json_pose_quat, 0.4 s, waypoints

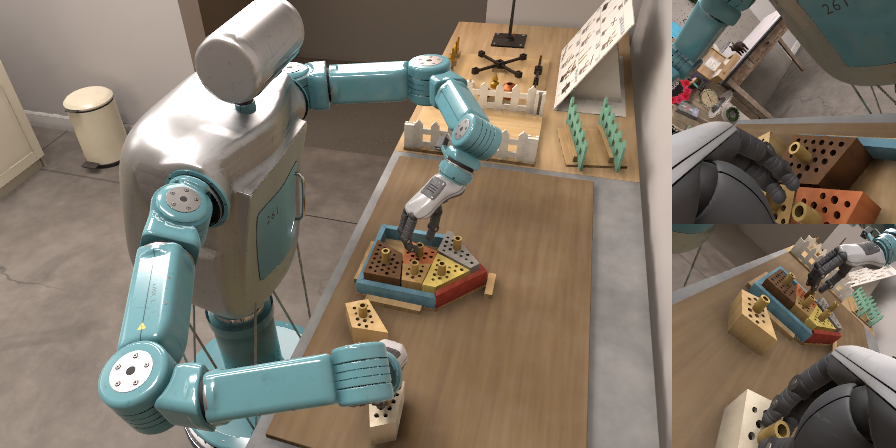R 487 -342 84, 0 0 -100, 9 100 0, 8, tips 15 33 124, 24 56 126, 6 57 125. L 464 -2 106, -3 -3 -100, 57 82 -4, 31, tips 15 -24 125, 24 -70 125, 6 -70 125. Base. Camera 637 -829 845, -30 71 -63, 94 33 -7
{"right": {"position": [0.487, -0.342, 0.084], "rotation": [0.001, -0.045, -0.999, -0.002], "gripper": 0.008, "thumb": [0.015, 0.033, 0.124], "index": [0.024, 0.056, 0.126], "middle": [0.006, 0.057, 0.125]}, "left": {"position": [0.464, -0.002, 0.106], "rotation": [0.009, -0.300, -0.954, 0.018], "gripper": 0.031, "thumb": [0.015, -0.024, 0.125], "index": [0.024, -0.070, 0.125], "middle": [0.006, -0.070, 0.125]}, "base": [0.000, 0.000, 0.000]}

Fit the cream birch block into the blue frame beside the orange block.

{"right": {"position": [0.486, -0.343, 0.100], "gripper": 0.000, "thumb": [0.016, 0.042, 0.122], "index": [0.023, 0.051, 0.124], "middle": [0.007, 0.054, 0.124]}, "left": {"position": [0.464, -0.002, 0.126], "rotation": [0.008, -0.299, -0.954, 0.018], "gripper": 0.032, "thumb": [0.015, -0.023, 0.125], "middle": [0.007, -0.070, 0.125]}}
